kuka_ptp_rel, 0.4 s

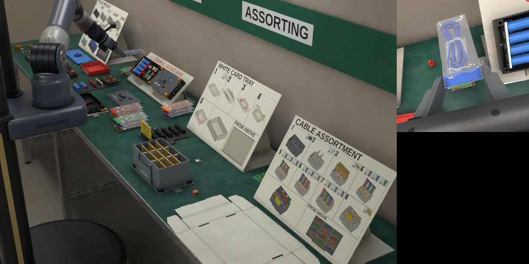R joints -57 71 49 -54 43 88, 551 524 129, 70 5 -72, 7 -100 0, 56. Torso joints 581. Base. Camera -443 -1992 1000, 45 78 -44, 87 -50 0

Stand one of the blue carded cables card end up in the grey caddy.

PTP_REL {A1 2.60, A2 -16.04, A3 20.07, A4 3.59, A5 -4.49, A6 -3.51}
GRIP(53.2)
